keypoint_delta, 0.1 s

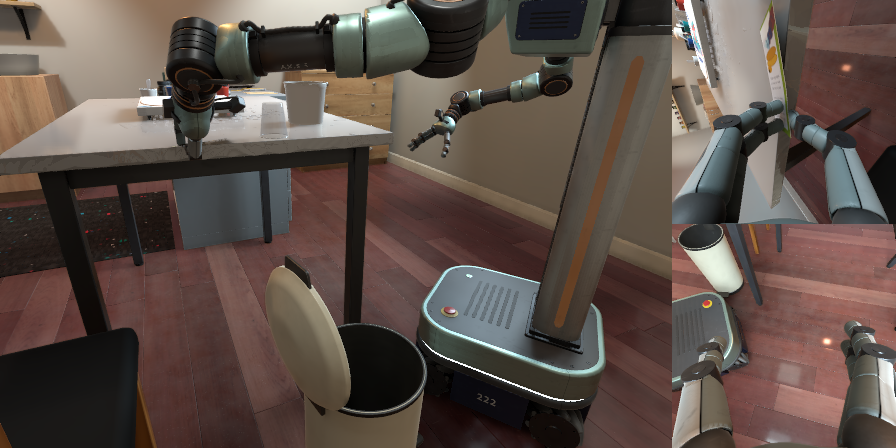R 347 289 1395, -58 67 -46, -64 -3 77, 126, tips 0 -75 146, 12 74 147, -12 74 147. L -268 137 690, -38 61 70, 29 79 -53, 0, tips 0 8 144, 12 -8 146, -12 -7 146. Camera 896, 1 39 92, 100 -2 0

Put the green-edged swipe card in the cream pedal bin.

R500500500500500500500500500 L502486497500501500500501500t500493497i500507497m500506497
